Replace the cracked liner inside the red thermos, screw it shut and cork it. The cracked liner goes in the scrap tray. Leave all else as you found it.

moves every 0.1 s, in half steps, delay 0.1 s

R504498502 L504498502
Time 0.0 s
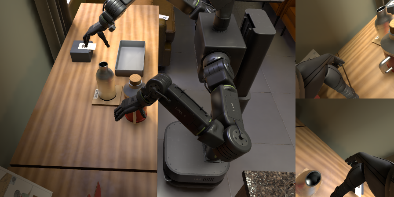C548 R446670484500600500400500504081t513490603i518589604m503590605r489590602l476588586e515623546 L488685395500600500600500496080t513510603i518411604m503410605r489410602l476412586e570669356

R504494502 L502494501
R504482502e499484497 L502480501e498482499
R501464503e499468497 L501462503e498464499
R501444503e499452497 L503444504e497448501
R503434504e499446497 L503434504e496440500
R504436502e499446497 L504436502e497440501
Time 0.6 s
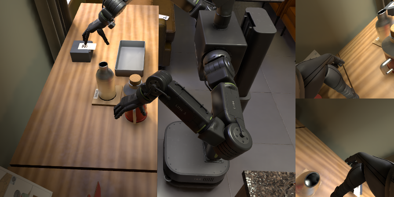C548 R446666484500600500400500504081t513490603i518589604m503590605r489590602l476588586e515618545 L488681395500600500600500496080t513510603i518411604m503410605r489410602l476412586e570665356

R504440502e499446497 L504440502e498442499
R504444502e499448497 L504444502e500444500
R504446502e499448497 L504446502e498446499
R504448502e498450499 L501446503e498446499
R503452504e496450498 L501452503e500448500
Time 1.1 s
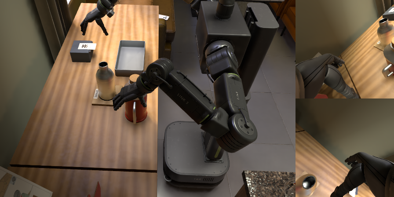C548 R446653484500600500400500504081t513490603i518589604m503590605r489590602l476588586e515607545 L488668395500600500600500496080t513510603i518411604m503410605r489410602l476412586e570654356

R501464503e496456500 L501464503e503456499
L504480502
hold
hold
hold
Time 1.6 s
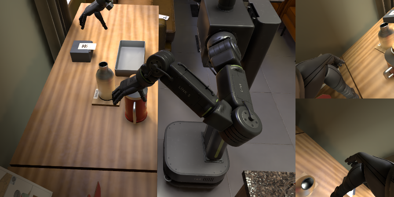C548 R446647484500600500400500504081t513490603i518589604m503590605r489590602l476588586e514599546 L488662395500600500600500496080t513510603i518411604m503410605r489410602l476412586e570646356

hold
B500501506
B500502517
R504498500 B500503532
B499505545
B499506556
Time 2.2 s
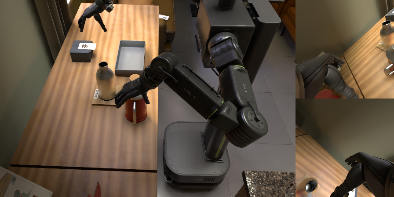C548 R446647477500600500400500499081t513490603i518589604m503590605r489590602l476588586e512599541 L492662390500600500600500501080t513510603i518411604m503410605r489410602l476412586e576646354

B499507565
B499508572
B498509577
B498509579
B499508579
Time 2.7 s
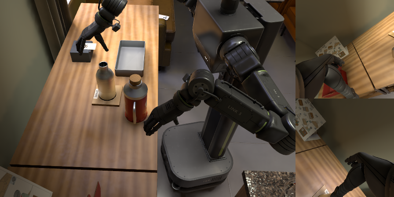C548 R452647439500600500403500476081t513490603i518589604m503590605r489590602l476588586e501599516 L518662365500600500597500524080t513510603i518411604m503410605r489410602l476412586e608646350

B499508576
B499507570
B499507561
B499506551
B499504540
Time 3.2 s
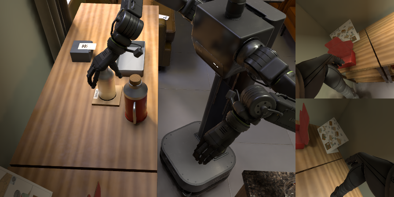C548 R470647399500600500413500452081t513490603i518589604m503590605r489590602l476588586e497599488 L552662345500600500587500548080t513510603i518411604m503410605r489410602l476412586e643646354

B499503527
B500501513
hold
hold
hold
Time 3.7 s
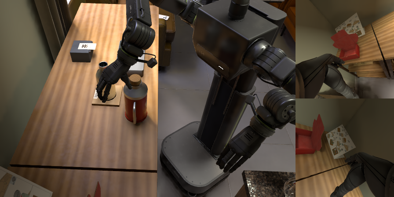C548 R478647388500600500417500444081t513490603i518589604m503590605r489590602l476588586e497599478 L565662341500600500583500556080t513510603i518411604m503410605r489410602l476412586e654646357

hold
hold
R504504513500496500500t500504501i500496501m500496500r500496500l500497502 Lt500496501i500504501m500504500r500505500l500503502
R507512531500492500500i500495501m500495500r500495500 Lt500490501i500510501m500510500r500510500l500507504
R511524557500482500500i500494501m500495500r500495500l500497502 Lt500489501i500513501m500512500r500512500l500509504
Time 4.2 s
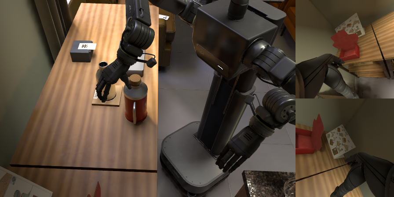C548 R478647388500600500417500444081t513490604i518588605m503589605r489589602l476587586e497599478 L565662341500600500583500556080t513510604i518412605m503411605r489411602l476413586e654646357

R518536583500470500500t500506500i500495500m500495500r500495500l500496502 Lt500488500i500512500m500512500r500512500l501510504
R526548606500456500500i500496500m500495500r500495500 Lt500489500i500511500m500512500r500512500l501509503
R531556622501444498500t500506501m500498500l500497502e452526635 Li500505500m500508500r500507500l500508502
R534560630501434498500t501524500i500488501m500493500e458536645 Lt500485500i500507500r500506500l500507501
R535562633501430498500t500501500i500499500m500498500 Lt500498500i500501500r500502500l500502500
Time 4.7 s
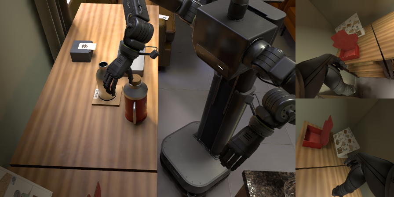C548 R481655404499600500431499427069t513499604i518580605m503581605r490581602l476582589e489600496 L564662341500600500583500556050t513493605i518430606m503429605r490429602l477427592e654646357

R535562633501430498500t500496499i500502500m500499500 Lt500493500i500504500m500503500r500503500l500502500
R536562631501432498500i500506499 Lt502475493i500515497m500510498
R533558623501440498500 Lt500498500i500502500m500501500
R530554612501448498500 Lt500507500i500497500m500500501
R524542589501462498500 Lm500497501
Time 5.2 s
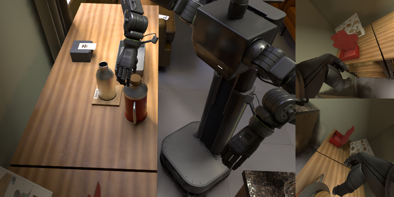C548 R488667430499600500472500404067t513500604i518579605m503579605r490580602l477580590e484612526 L564662341500600501583500556021t514472602i518441604m503436604r490433602l477431592e654646357

R517530563501476498500
R510516537 Li500499500
hold
hold
hold
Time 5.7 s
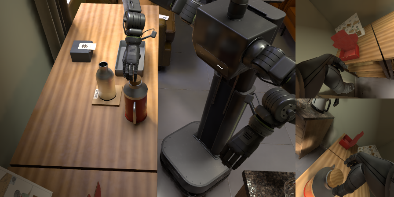C548 R491673442500600500489500401067t513499604i518580605m503579605r490580602l477580590e486620539 L564662341500600500583500556042t513488604i518433605m503433605r490433602l477431592e654646357

hold
hold
hold
hold
R503498504
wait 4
L502502501502500501500
L504508497505498503500
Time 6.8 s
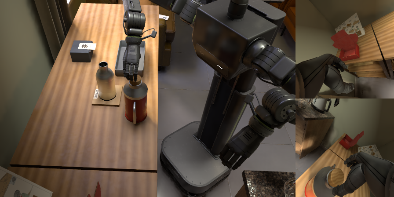C548 R491673442500600500489500401067t513499604i518580605m503579605r490580602l477580590e486620540 L564662341500600500583500556042t513488604i518433605m503433605r490433602l477431592e654646357

L504520493512498504500
L504534488520496508500e507532508
L503548486528496510500e506548510
L498562486536496517500e504564513
Re501494498 L488578489544496520500e497578514
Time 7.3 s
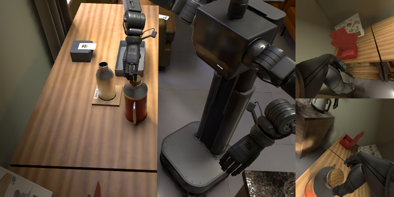C548 R491673442500600500489500401067t513499604i518580605m503579605r490580602l477580590e486620540 L565668339495599512582497557042t513488604i518433605m503433605r490433602l477431592e655650359

L471592499549498523500e485590515
L451602513553502528500e468604515
L427608532556506531500e452608514
L401608552558512532500e433610512
L500500500500500500500 B500500500
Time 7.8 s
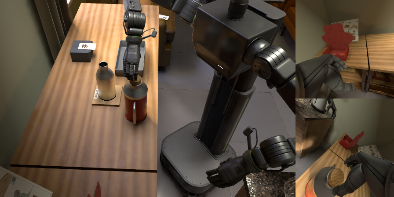C548 R491673443500600500489500401067t513499604i518580605m503579605r490580602l477580590e486619539 L558684341481589542583492555042t513488604i518433605m503433605r490433602l477431592e652668361

L499500493
hold
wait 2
L504498502
L512494508496498498500e507496504
L521488520491494495500e522486509
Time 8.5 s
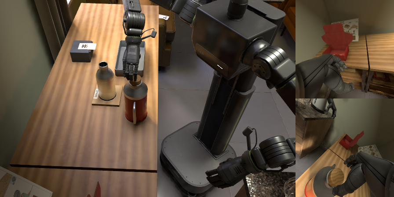C548 R491673442500600500489500401067t513499604i518580605m503579605r490580602l477580590e486619539 L558684340481589542583492555042t513488604i518433605m503433605r490433602l477431592e652668361

L534480547480488490500e536484518
L541478573474484489500e543486527
L528488589481486502500e546502537
L506506593496492521500e547518549
L476530594511500540500e538540558
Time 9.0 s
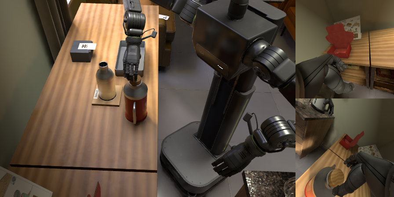C548 R491673442500600500489500401067t513499604i518580605m503579605r490580602l477580590e486619539 L563681349482594530578495562042t513488604i518433605m503433605r490433602l477431592e658666366

L454550593521504551500
L437560596525506556500
L428564600528508559500
L421564601527508561500
L416564601528508564500
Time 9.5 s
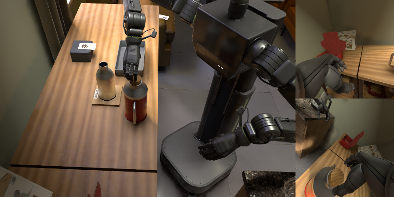C548 R491673442500600500489500401067t513499604i518580605m503579605r490580602l477580590e486619539 L554690368455580540578513562042t513488604i518433605m503433605r490433602l477431592e663678378

L409560597529508567500
L405556592529512562500
L395548585524522537500
L386542576519536507500
L376534569511550483500e344544435
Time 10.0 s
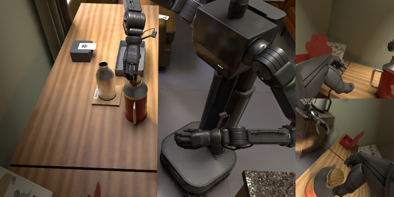C548 R491673442500600500489500401067t513499604i518580605m503579605r490580602l477580590e486619539 L534701387432546557573533560042t513488604i518433605m503433605r490433602l477431592e655694386

L369528565508558472500
L364520562506562467500
L362512557504564466500
L367506553503562468500
L379502546501556471500
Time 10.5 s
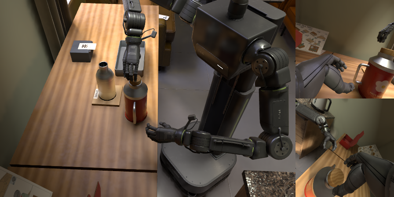C548 R491673442500600500489500401067t513499604i518580605m503579605r490580602l477580590e486619539 L509707401466549580594516531042t513488604i518433605m503433605r490433602l477431592e620702375

L406500537500544478500
L434498527499532484500
L465496516500518491500
hold
L497498501
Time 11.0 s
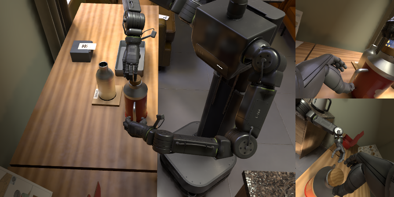C548 R491673442500600500489500401067t513499604i518580605m503579605r490580602l477580590e486619539 L491708408499550587600501501042t513488604i518433605m503433605r490433602l477431592e589698374

hold
hold
hold
R503508499t500506500i500494500m500495500r500495500l500495502 L500504509t500495500i500505500m500505500r500505500l500503500
R503518499 L501510521500502500500
R503538499i500494500m500495500r500495500l500495501 L498522539500504500500t500495500i500505500m500505500r500505500l500503500
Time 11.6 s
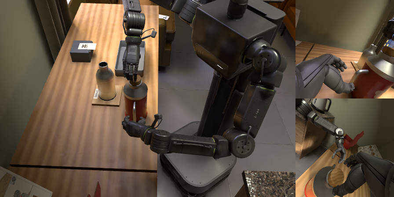C548 R491673442500600500489500401066t513500604i518578605m503578605r490579602l477579590e486619539 L491708408500550587600500500040t513487604i518434605m503434605r490434602l477432592e588697374

R500550500t500505500i500494500m500495500r500495500l500495500 L497530553500506500500t500496500i500505500m500505500r500505500l500503500
R500552500t500505500i500495500m500495500r500495500l500496500 L497530553t500496500i500505500m500505500r500505500l500503500
R502542501t500505500i500495500m500495500r500495500l500495500 L500524543i500505500m500505500r500505500l500503500
Rt500505500i500495500m500495500r500495500l500495500 L502514526t500497500i500505500m500505500r500505500l500503500
R504510500t500505500i500499500m500495500r500495500l500495500 Lt499497500i500505500m500505500r500505500l500504500
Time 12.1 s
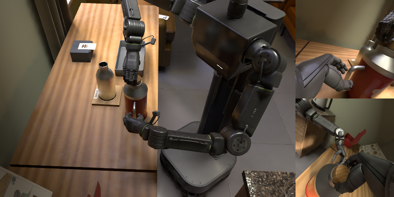C548 R491682442500600500489500401049t513509604i518570605m503570605r490571602l477570592e484623538 L490713417502550587600500497025t513481604i518442605m504443605r490442602l477437592e587700378

Rt500499500i500501500m500495500r500495500l500495500 Lt499496500i500505500m500505500r500505500l500504500
Rt500504500i500498500m500499500r500495500l500498500 Lt500496500i500505500m500505500r500505500l500504500
Rt500512499i500493500m500498499 Lt500496500i500505500m500505500r500505500l500505500
Rt501520497i500489499m500496499 Lt500496500i500505500r500505500l500505500
Rt501520497m500495499 Lt500496500i500505500m500500499r500505500l500506500
